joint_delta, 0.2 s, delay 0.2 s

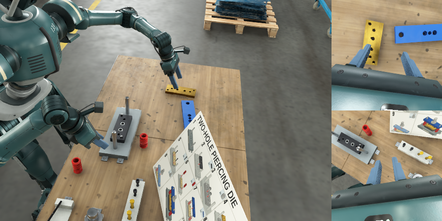R joints 52 52 -28 109 -96 93 -12, 485 -231 214, 31 44 -84, 82 -58 0, 26. L joints 66 60 -66 100 -118 79 47, 540 331 97, 39 6 -92, 13 -99 0, 74. Torso joints 376. Base. Camera 876 -784 925, -24 71 -66, 93 37 6

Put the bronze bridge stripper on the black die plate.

R500500500500500500500500 L443560498490481407476500
